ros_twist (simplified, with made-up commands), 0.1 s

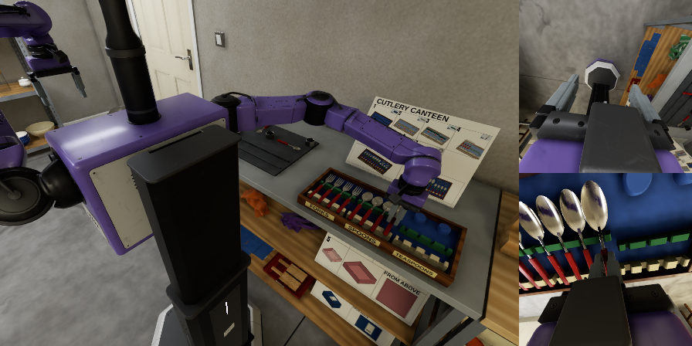R -430 -473 919, 0 0 -100, -100 -2 0, 11. L 523 39 1182, 0 0 -100, 0 -100 0, 94. Base. Camera -465 210 1486, 52 -60 -60, -74 -67 3

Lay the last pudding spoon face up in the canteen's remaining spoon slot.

right_twist: {linear: {x: 0.002, y: -0.002, z: -0.042}, angular: {x: 0.00, y: 0.00, z: 0.00}}
right_gripper: {position: 0.000}
left_twist: {linear: {x: 0.000, y: 0.000, z: 0.000}, angular: {x: 0.00, y: 0.00, z: 0.00}}
left_gripper: {position: 0.094}
cmd_vel: {linear: {x: 0.000, y: 0.000}, angular: {z: 0.00}}
